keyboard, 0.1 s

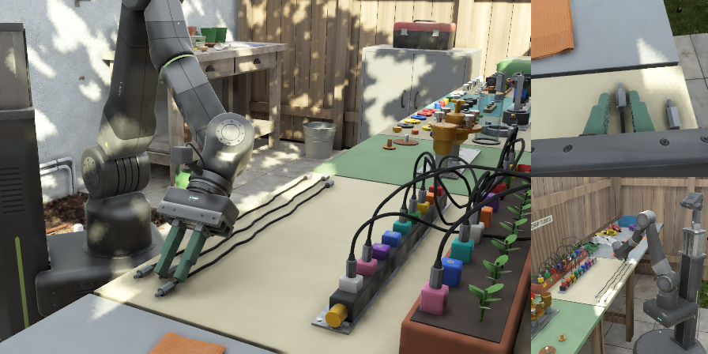R -130 373 787, -34 71 -62, -87 0 48, 24. Base. Camera 405, 0 28 96, 100 -1 0

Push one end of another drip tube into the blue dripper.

> a1 f4 s2
